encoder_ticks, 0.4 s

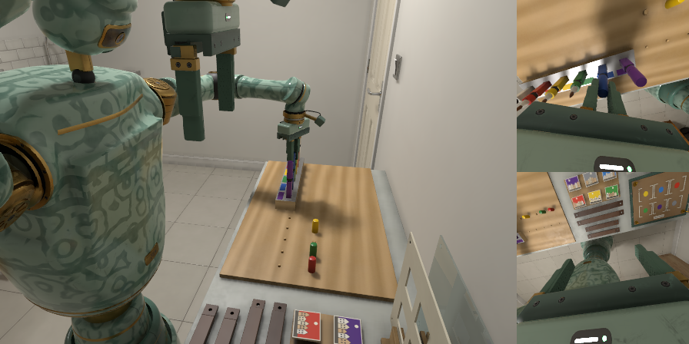R joints 149 36 -96 98 -97 136 -165, 378 -163 478, 0 0 -100, 0 -100 0, 110. L joints 76 83 -66 106 123 -111 -151, 419 464 161, 1 0 -100, -50 -87 0, 17. Torso joints 301. Base. Camera 512 -542 590, -18 88 -43, 98 20 -1
3739,2460,952,3163,944,3597,173,110,2907,2987,1292,3253,3450,787,327,17,301,0,0,2048

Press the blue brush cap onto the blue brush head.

3739,2460,952,3163,944,3596,174,110,2899,2986,1290,3251,3439,799,320,10,301,0,0,2048
